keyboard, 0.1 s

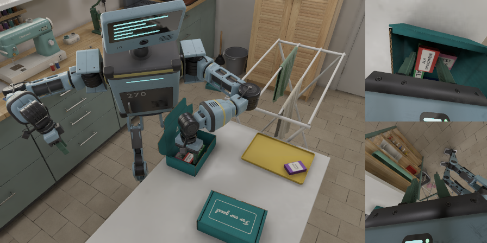R -526 849 827, 24 97 5, -48 8 88, 38. L -3 963 857, 0 100 0, -87 0 50, 49. Base. Camera 998, -2 66 76, 100 4 0

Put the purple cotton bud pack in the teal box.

L> r6 z7
